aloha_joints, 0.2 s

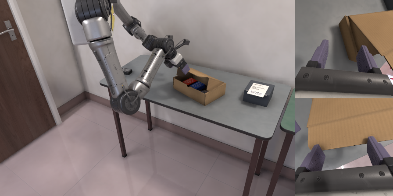R joints 8 18 -38 128 13 -90 16, 394 -66 194, 46 29 -84, 52 -86 -1, 94. L joints 23 41 -73 126 -11 -76 93, 391 127 141, 72 -10 -68, 10 -96 25, 63. Torso joints 431. Camera 197 -1150 753, 1 83 -56, 99 -7 -9
[0.404, 0.707, -1.270, 2.191, -0.189, -1.321, 1.622, 0.67, 0.139, 0.314, -0.661, 2.237, 0.227, -1.563, 0.278, 1.00, 0.431]

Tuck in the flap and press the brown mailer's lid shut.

[0.575, 0.817, -1.265, 2.100, 0.214, -0.980, 1.484, 0.93, 0.139, 0.316, -0.661, 2.236, 0.225, -1.563, 0.277, 1.00, 0.432]
